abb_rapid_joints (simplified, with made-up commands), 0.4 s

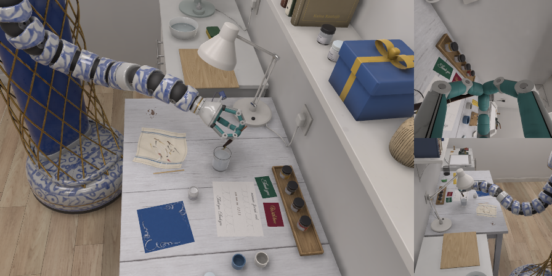R joints -5 6 -20 25 -18 -14 16, 894 69 197, 94 24 -25, 34 -56 76, 2, tips 0 -7 132, 8 3 132, -10 7 132. Torso joints 562. Camera 1215 -679 994, -35 59 -73, 79 60 10
MoveAbsJ [-5.0,5.6,-19.6,25.0,-17.7,-14.0,16.1], v10, fine, tool0;
g_MoveTo 2.3;
Set_thumb [0.0,-7.1,131.7];
Set_index [7.8,2.7,132.2];
Set_middle [-9.9,6.9,131.7];
Set_torso [562.4];

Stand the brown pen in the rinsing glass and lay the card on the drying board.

MoveAbsJ [-2.8,5.3,-19.1,23.6,-17.6,-13.2,17.2], v150, fine, tool0;
g_MoveTo 0.0;
Set_thumb [0.0,-5.1,130.7];
Set_index [3.2,2.0,128.6];
Set_middle [-6.8,3.9,129.6];
